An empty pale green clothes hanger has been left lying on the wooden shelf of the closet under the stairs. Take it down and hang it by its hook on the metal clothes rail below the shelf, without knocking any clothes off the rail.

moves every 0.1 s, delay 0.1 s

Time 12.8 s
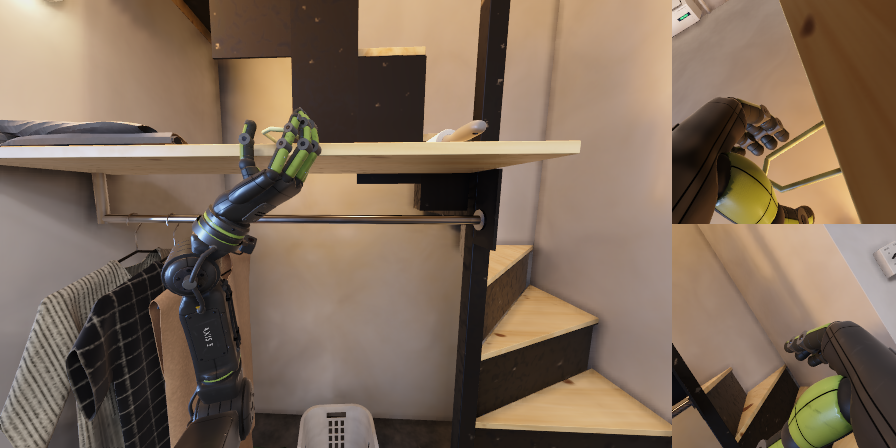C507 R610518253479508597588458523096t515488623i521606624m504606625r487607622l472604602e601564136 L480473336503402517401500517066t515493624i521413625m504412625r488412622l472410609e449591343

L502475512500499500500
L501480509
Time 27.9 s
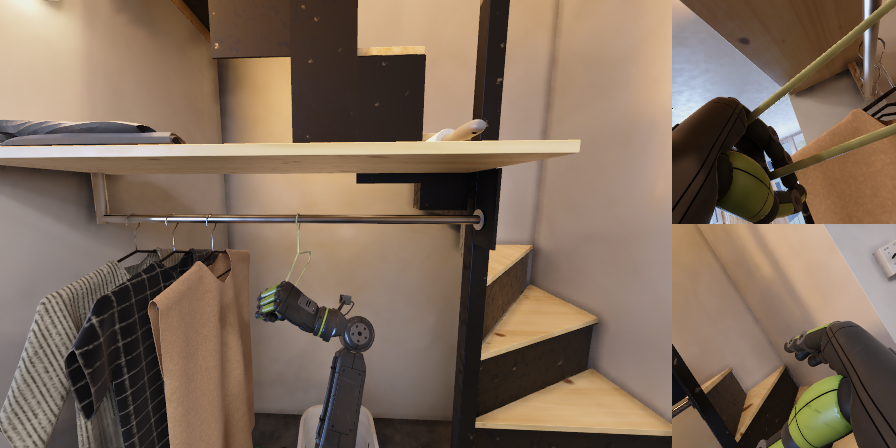C507 R610518253479508597588458523096t515488623i521606624m504606625r487607622l472604602e600564136 L457560370406529517532594513000t514476625i520465609m505465573r492472576l481470575e491626317

Lt498507502i499487508m500497510r498495511l499495509
Lt500507501i498486507m500496510r498494510l499494509
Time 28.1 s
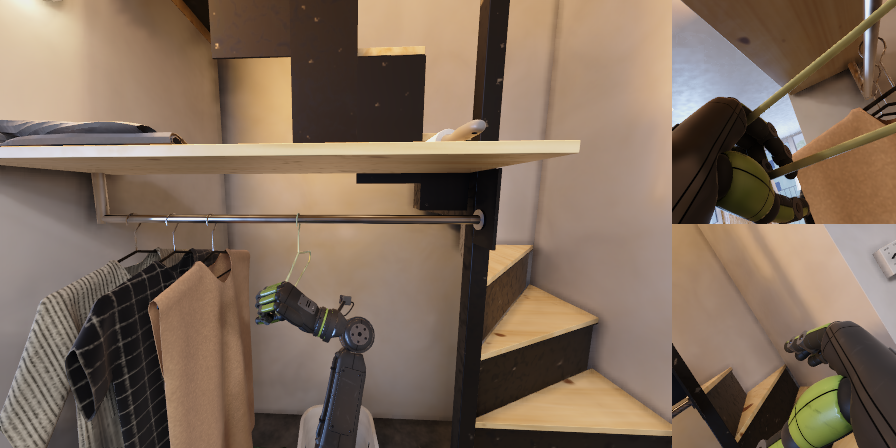C507 R610518253479508597588458523096t515488623i521606624m504606625r487607622l472604602e600564136 L457560370406529518532594513013t511486627i520454617m505463581r490470585l479467582e490626317

Lt503507500i497486506m500495510r499494510l500493508
Lt507505499i496486504m500494509r500493510l500492508
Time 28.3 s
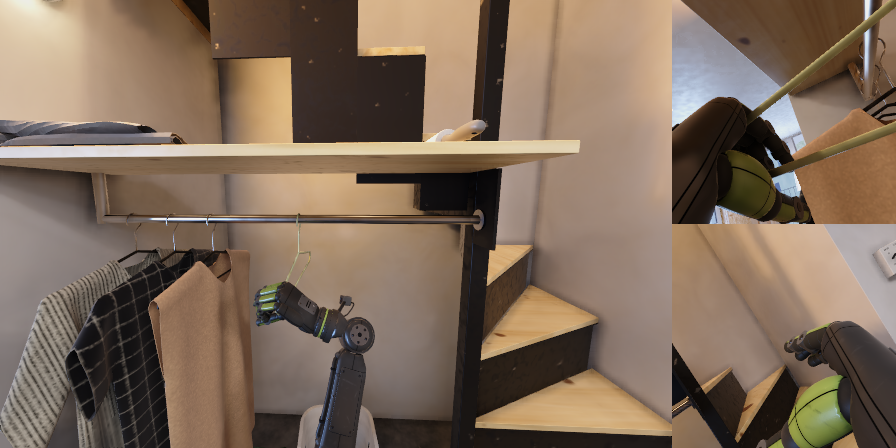C507 R610518253479508597588458523096t515488623i521606624m504606625r487607622l472604602e600564136 L457560370406529518531594513022t511490627i519446621m505460586r489466590l479464587e490626317

Lt506500499i496485503m500493509r500492510l501491507
Lt505497499i499485503m499493509r500491509l500491507
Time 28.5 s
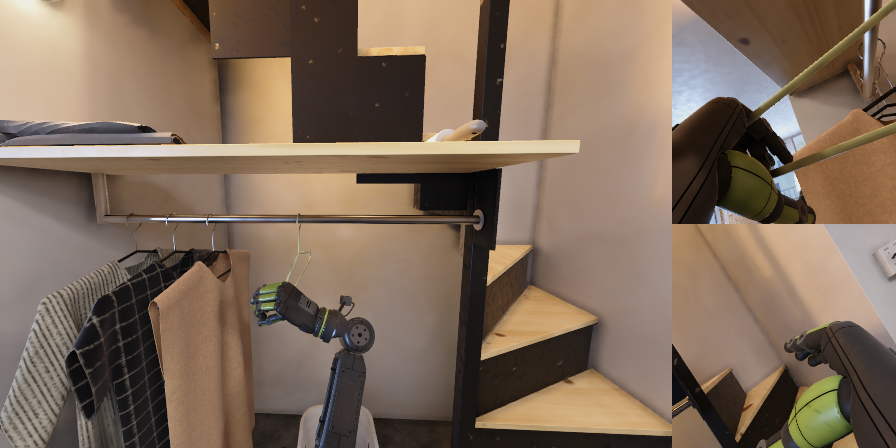C507 R610518253479508597588458523096t515488623i521606624m504606625r487607622l472604602e600564136 L457560370406529518531594513032t517492627i515435624m506455594r489460599l478457593e490626317

Lt493504499i503484502m499492509r500490509l500490506
Lt488509498i505484501m498491508r500489508l500490505
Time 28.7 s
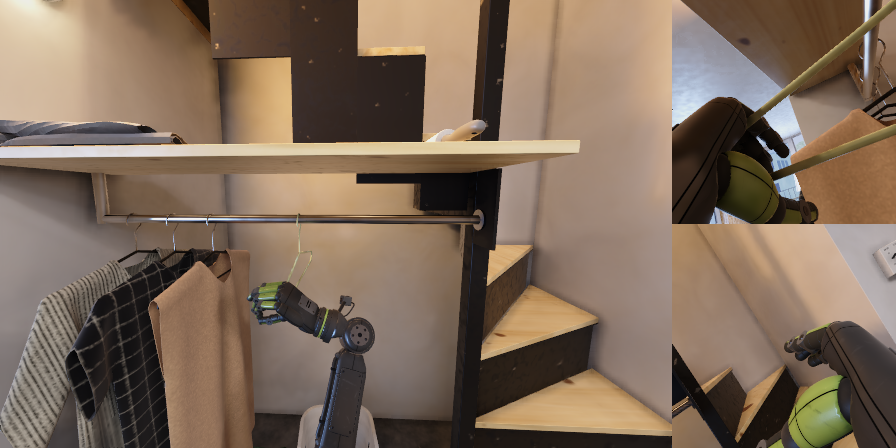C507 R610518253479508597588458523096t515488623i521606624m504606625r487607622l472604602e600564136 L457560370406529518531594513037t518491626i515427625m505452599r489456603l478453596e490626317

Lt488510498i504484500m499490508r500489507l500489505
L498499498t493507498i502488500m500490507r500488507l500489504
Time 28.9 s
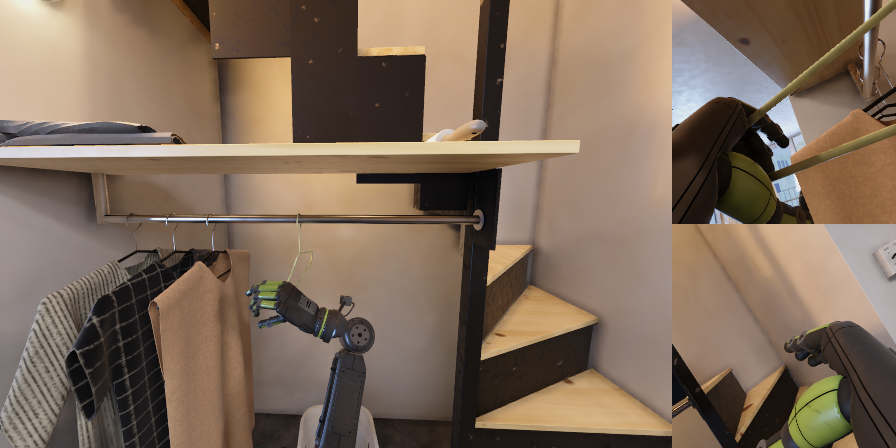C507 R610518253479508597588458523096t515488623i521606624m504606625r487607622l472604602e600564136 L457560370406529518531594513055t507499625i519414626m504444606r489447610l478444600e490626317

L498499492t496505499i501492500m501489507r500487506l499488503
L498499485499499499500i501494500m501488506r500487505l499489503e498504495
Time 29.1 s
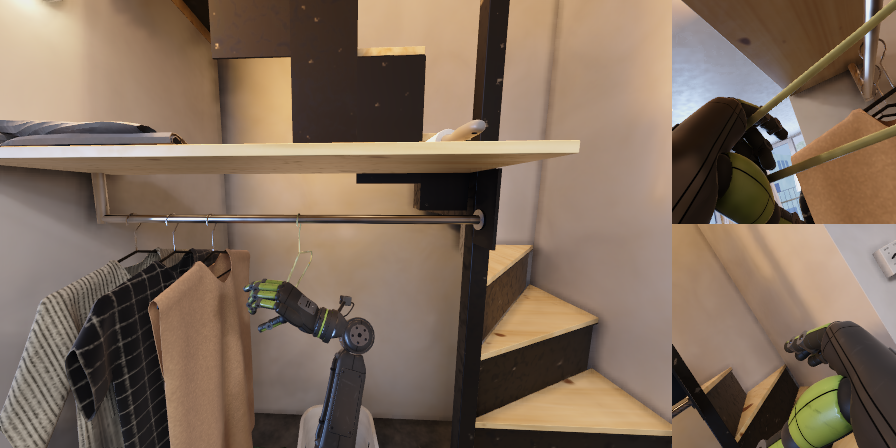C507 R610518253479508597588458523096t515488623i521606624m504606625r487607622l472604602e600564136 L457560369406529518531594513066t504503624i520407626m504437610r489439614l478437603e490627316

L498499477i501494499m500488505r499486504l499492502e493507494
L498499471i501495499m500487504r499486503l499495502e486510494
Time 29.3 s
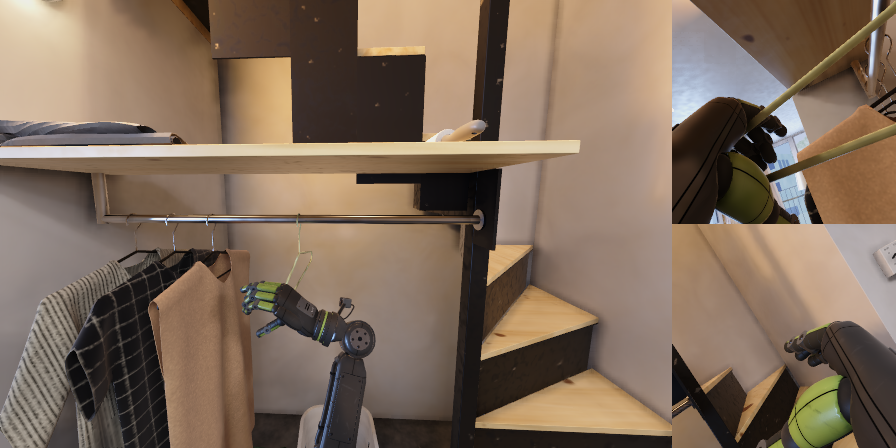C507 R610518253479508597588458523096t515488623i521606624m504606625r487607622l472604602e600564136 L456560364406530517532594512073t503504624i521403626m505429614r489430617l477430605e489628315

L501500464i500497500m500487504r499485502l500496502e490512489
L505499460m500489503r499485501l500496501e497511485
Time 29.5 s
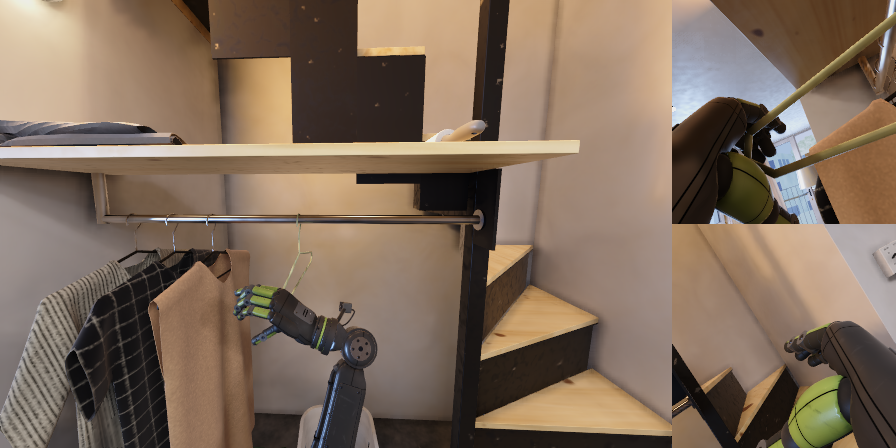C507 R610518253479508597588458523096t515488623i521606624m504606625r487607622l472604602e600564136 L457560359406530517532594512077t503504624i521401625m505423616r488423618l476428606e487629315

L515499460m500492503r500488501l500496501e497507490
L524499463m500494503r500492501l499496501e503504493
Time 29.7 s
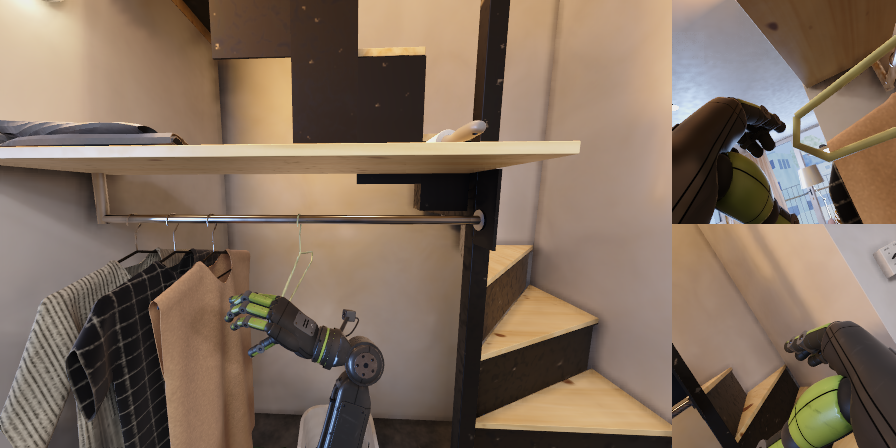C507 R610518253479508597588458523096t515488623i521606624m504606625r487607622l472604602e601564136 L460560348406530518532594512082t503504624i521400626m505414619r488411619l476425607e486632311

L527499469m500495503r500494501l499496501e513502491
L528499475m500495503r500495501l500496501e519500490
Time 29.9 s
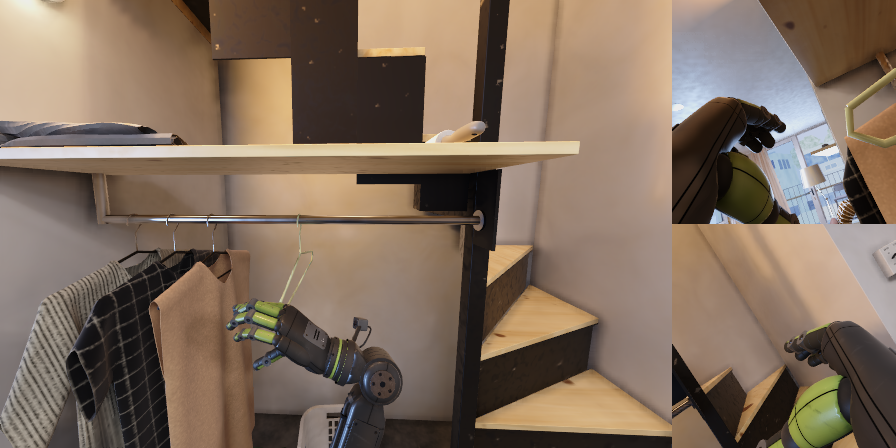C507 R610518253479508597588458523096t515488623i521606624m504606625r487607622l472604602e600564136 L465560342406530518532594512083t503504624i521400626m505411621r488408620l476423607e487633310

L525499480m500495502r500495501l500496501e518499491
L520499485m500495502r500495501l500496500e514499493
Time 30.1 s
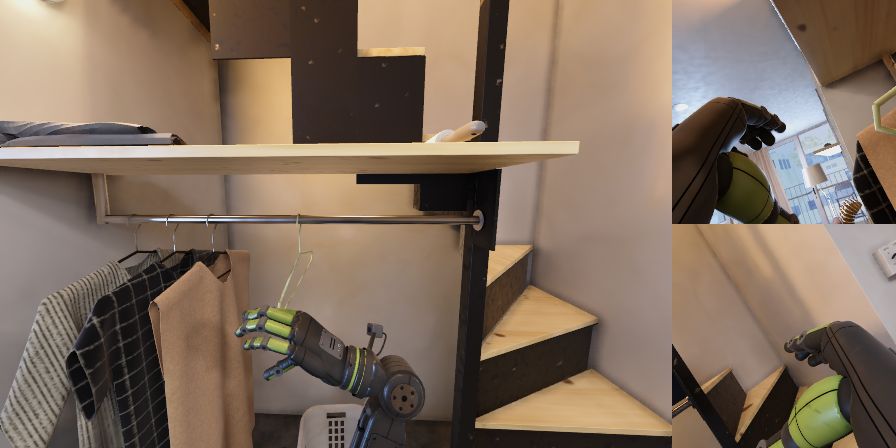C507 R610518253479508597588458523096t515488623i521606624m504606625r487607622l472604602e600564136 L472560336406530517532594512085t503504624i521400626m505407623r488404621l476419608e493633307

L510499491500500500500m499495502r500496501l499495500
Lm499495502
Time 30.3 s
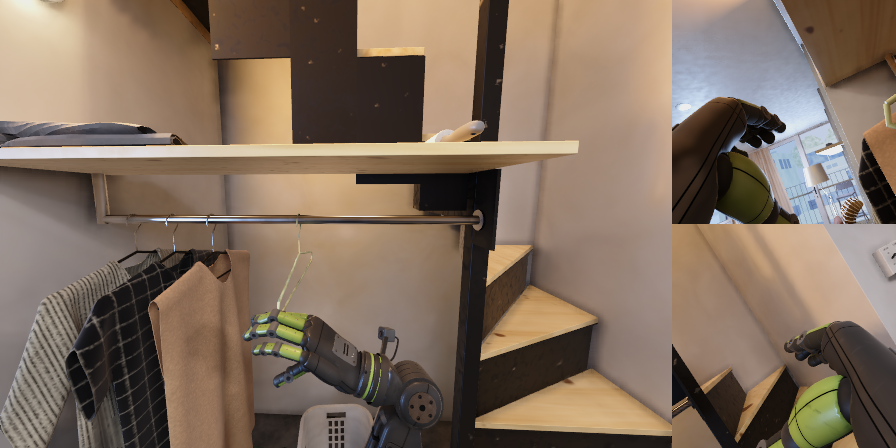C507 R610518253479508597588458523096t515488623i521606624m504606625r487607622l472604602e600564136 L475559334406530517532594512087t503504624i521400626m504404624r488400622l475416608e494632306

Ll499496500
Ll500496500
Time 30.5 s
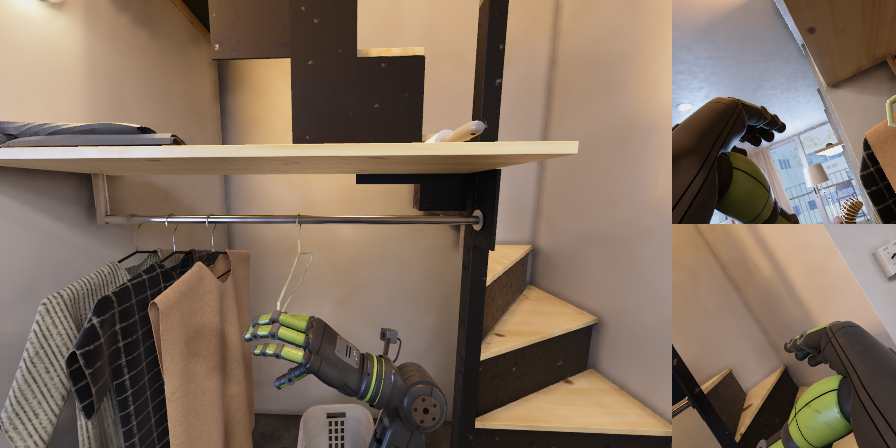C507 R610518253479508597588458523096t515488623i521606624m504606625r487607622l472604602e600564136 L475559334406530517532594512089t503504624i521400626m504401625r488399622l475414608e495632305

Ll500496500
Ll499496499
L499499501l499495499
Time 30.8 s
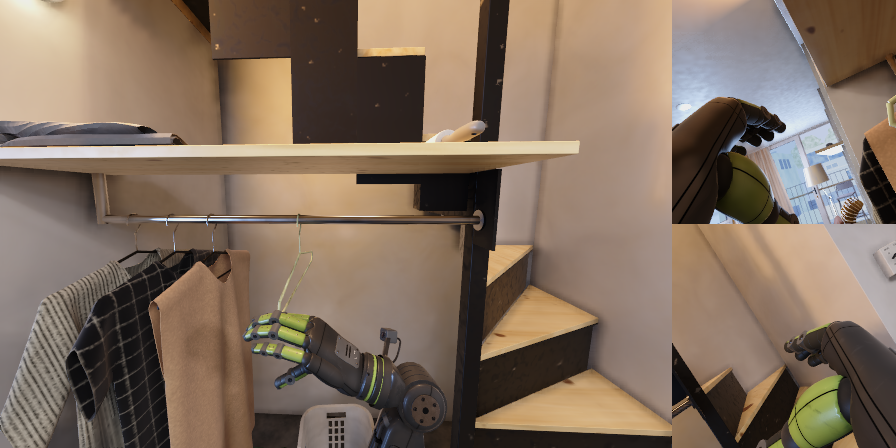C507 R610518253479508597588458523096t515488623i521606624m504606625r487607622l472604602e600564136 L475559334406530517532594512089t503504624i521400626m504400625r488399622l474410608e495632305

hold
L498500501l499496499
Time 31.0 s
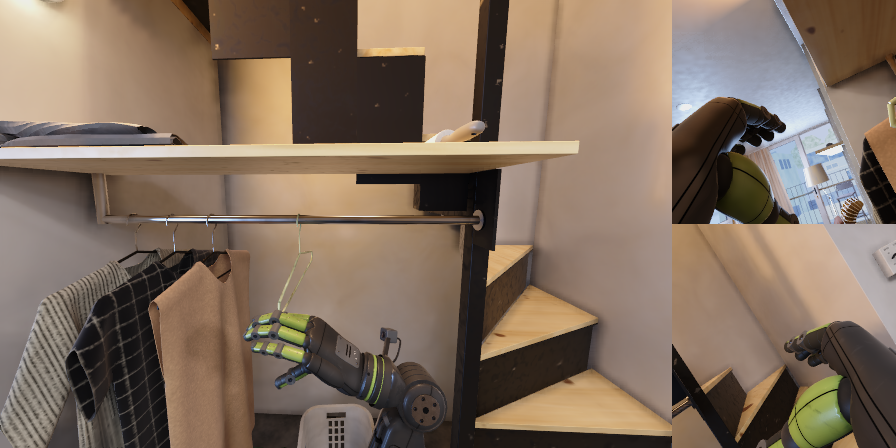C507 R610518253479508597588458523096t515488623i521606624m504606625r487607622l472604602e600564136 L475559334406530517532594512089t503504624i521400626m504400625r488399622l473406607e495632306

Ll499495498
Ll499495498
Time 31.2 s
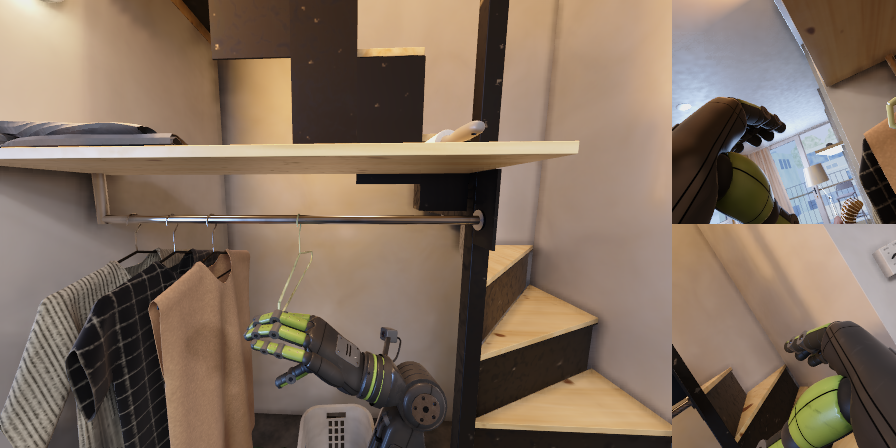C507 R610518253479508597588458523096t515488623i521606624m504606625r487607622l472604602e600564136 L475559334406530517532594512089t503504624i521400626m504400625r488399622l473404606e495632306

hold
hold
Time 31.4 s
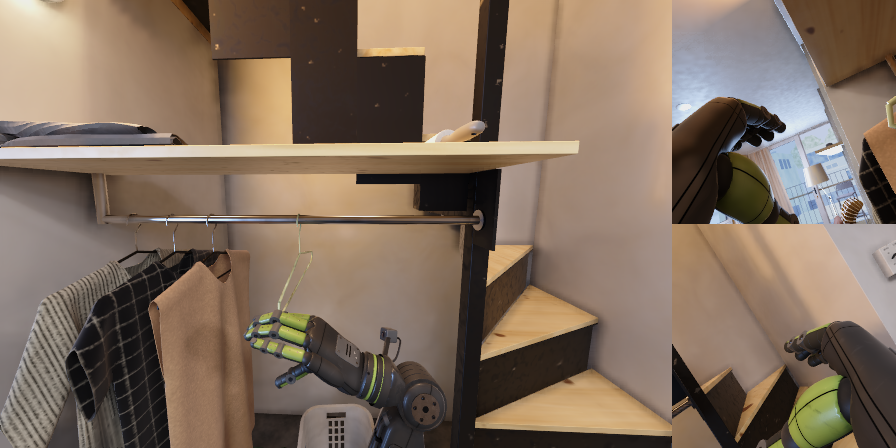C507 R610518253479508597588458523096t515488623i521606624m504606625r487607622l472604602e600564136 L475559334406530517532594512089t503504624i521400626m504400625r488399622l472400605e495632306

hold
hold
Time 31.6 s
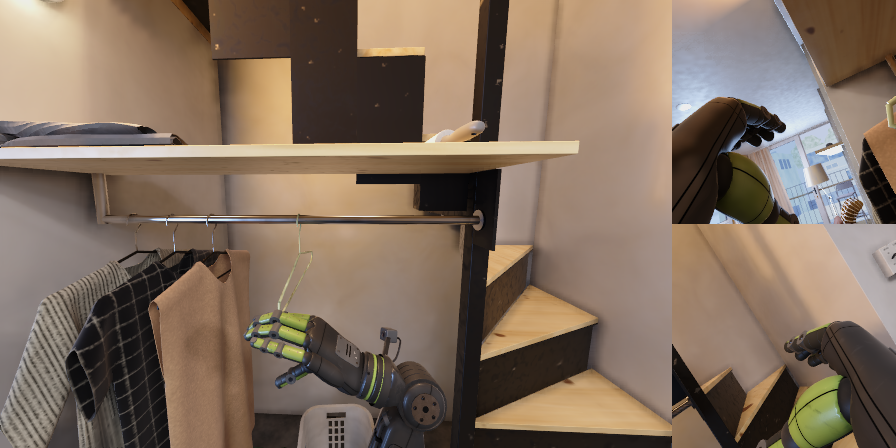C507 R610518253479508597588458523096t515488623i521606624m504606625r487607622l472604602e600564136 L475559334406530517532594512089t503504624i521400626m504400625r488399622l472400605e495632306

hold
hold
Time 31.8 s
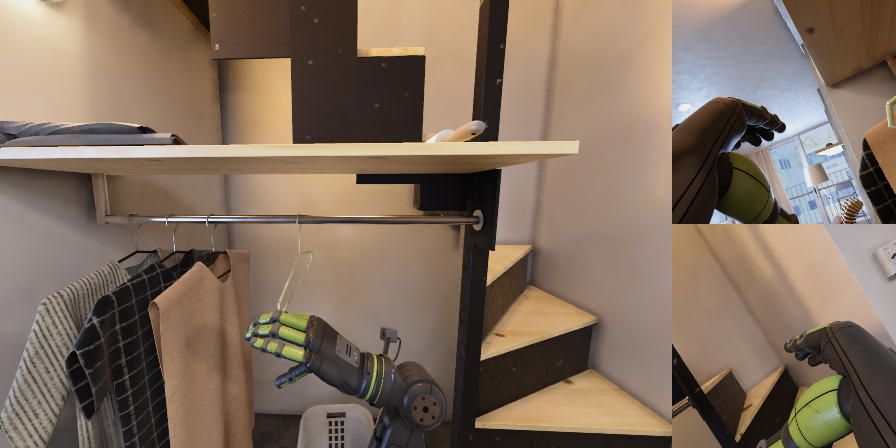C507 R610518253479508597588458523096t515488623i521606624m504606625r487607622l472604602e600564136 L475559334406530517532594512089t503504624i521400626m504400625r488399622l472400605e495632306

hold
hold
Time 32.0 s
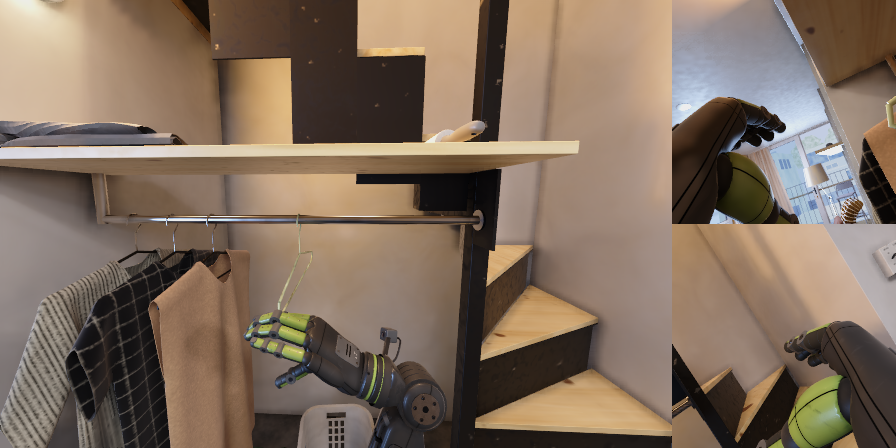C507 R610518253479508597588458523096t515488623i521606624m504606625r487607622l472604602e600564136 L475559334406530517532594512089t503504624i521400626m504400625r488399622l472400605e495632306

done
